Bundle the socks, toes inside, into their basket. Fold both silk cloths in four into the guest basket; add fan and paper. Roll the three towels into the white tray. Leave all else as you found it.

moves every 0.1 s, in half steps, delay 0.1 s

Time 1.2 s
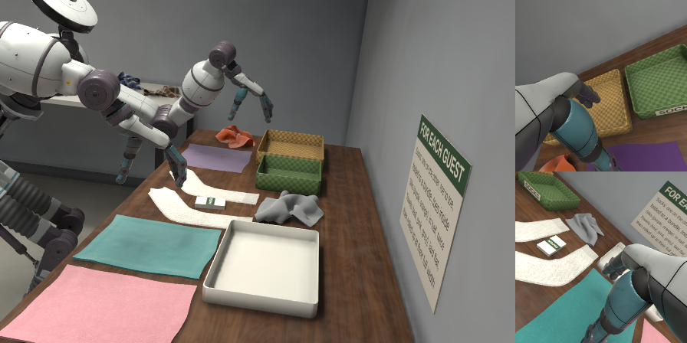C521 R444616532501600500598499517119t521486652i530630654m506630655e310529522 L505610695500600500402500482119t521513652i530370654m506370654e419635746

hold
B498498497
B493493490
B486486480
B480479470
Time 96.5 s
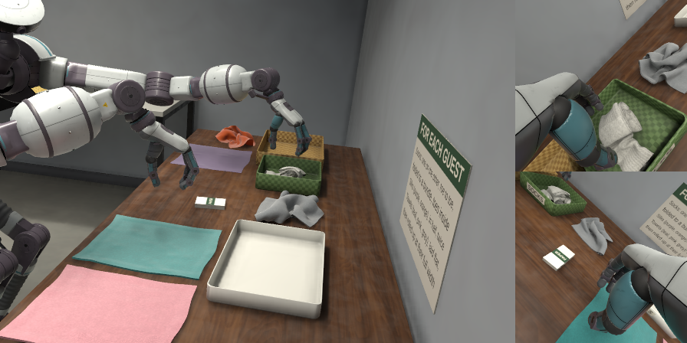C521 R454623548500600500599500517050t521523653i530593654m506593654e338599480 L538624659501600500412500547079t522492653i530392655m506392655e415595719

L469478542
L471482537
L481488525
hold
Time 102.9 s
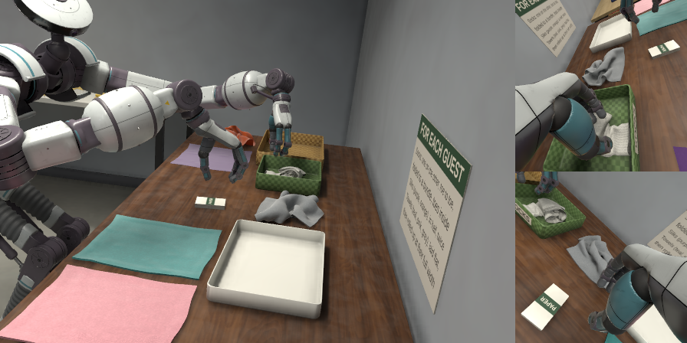C521 R488623568500600500599500517050t521523653i530593654m506593654e372599500 L530629660494600499469499595036t521470653i530414654m506413654e443610748

L473500485 B512509500
L476500485 B511508500
L479500486 B510508500
L480500487 B509508500
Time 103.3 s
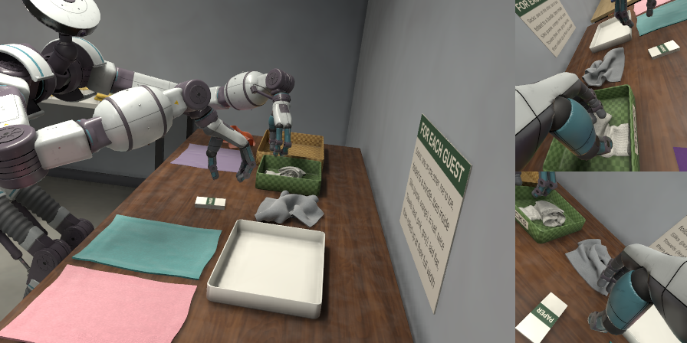C521 R492623571500600500599500517050t521523653i530593654m506593654e375599502 L530629660494600499469499595036t521470653i530414654m506413654e446611752

L480500487 B509508500
L481500489 B508507500
L484500489 B507506500
L486500491 B506505500
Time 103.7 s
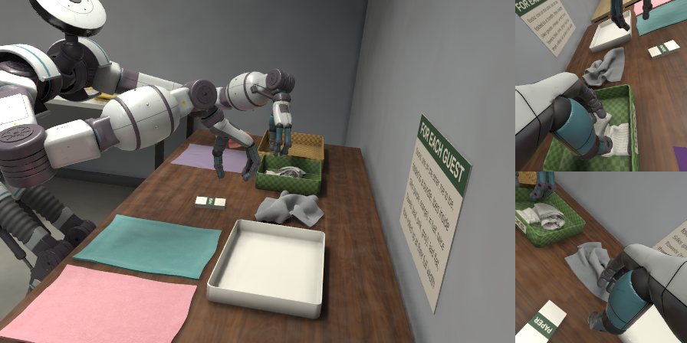C521 R496623574500600500599500517050t521523653i530593654m506593654e379599505 L530629660493600499469499595036t521470653i530414654m506413654e450612755

L487498493 B506504500
L491500494 B505503500
L495500496 B504502500
L495500496 B502502500
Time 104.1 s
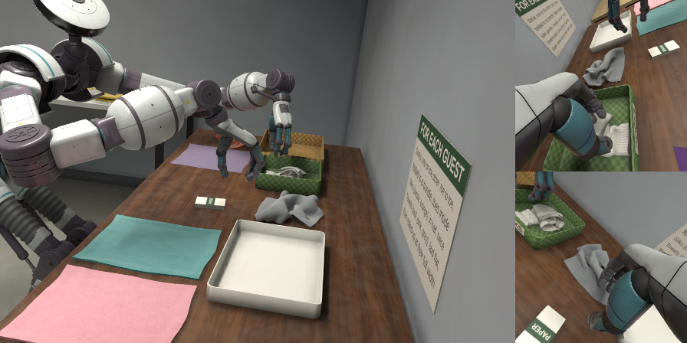C521 R499623575500600500599500517050t521523653i530593654m506593654e382599506 L531629660493600499469499595036t521470653i530414654m506413654e452613757

hold
hold
hold
hold
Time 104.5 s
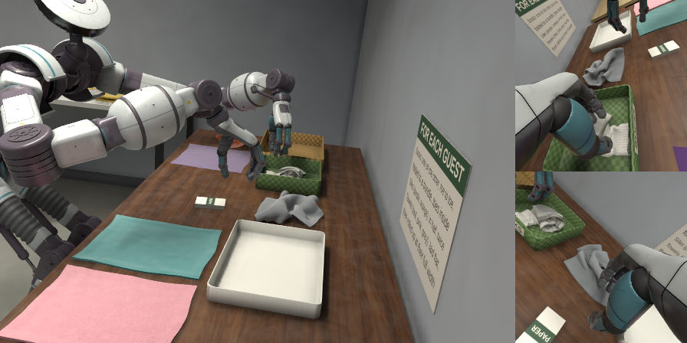C521 R499623575500600500599500517050t521523653i530593654m506593654e383599506 L530628660493600499469499595036t521470653i530414654m506413654e452613758

hold
hold
hold
L498504497500510500500
L496510495498520501500
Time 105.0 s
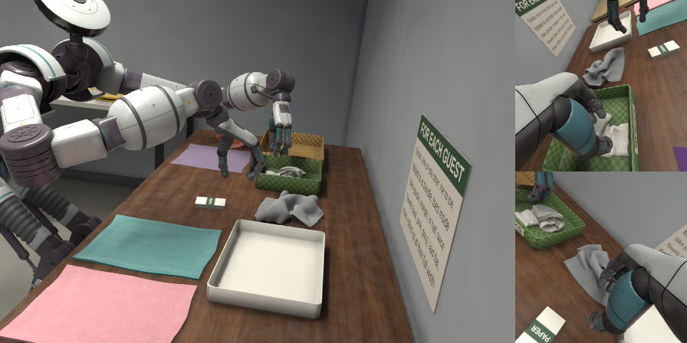C521 R499623575500600500599500517050t521523653i530593654m506593654e383599506 L530629660493600499469499595036t521470653i530414654m506413654e453613757

L495514494498526501500
L496516495498526501500
L495514496498526501500
L494514495498526501500
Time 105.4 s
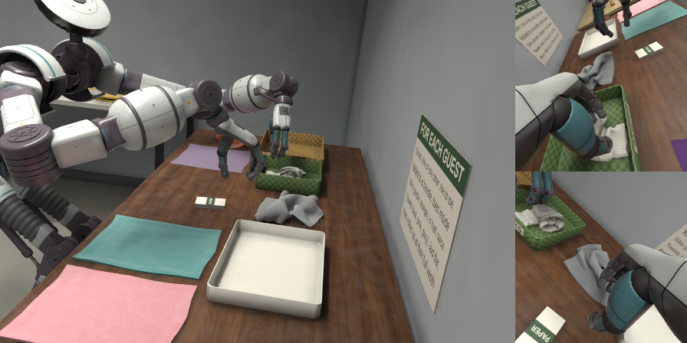C521 R499623575500600500599500517050t521523653i530593654m506593654e383599506 L529631659493600499485500599036t521470653i530414654m506413654e453614754

L495512494498526501500
L495514494500526503500
L498518497500522503500
L498522497498516504500
